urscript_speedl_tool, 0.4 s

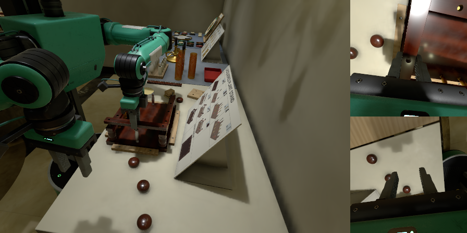R -199 325 246, 0 100 0, -98 0 21, 43. L -122 398 506, 0 100 0, 12 0 99, 25. Base. Camera 514, 3 58 81, 100 -5 0

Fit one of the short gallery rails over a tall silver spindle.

speedl(in_tool([0.000, 0.000, 0.000, 0.00, 0.00, 0.00]), a=5) # right
rq_move(156) # right
speedl(in_tool([0.000, 0.000, 0.027, 0.00, 0.00, 0.00]), a=5) # left
rq_move(255) # left
set_base([0.000, 0.000, 0.000])
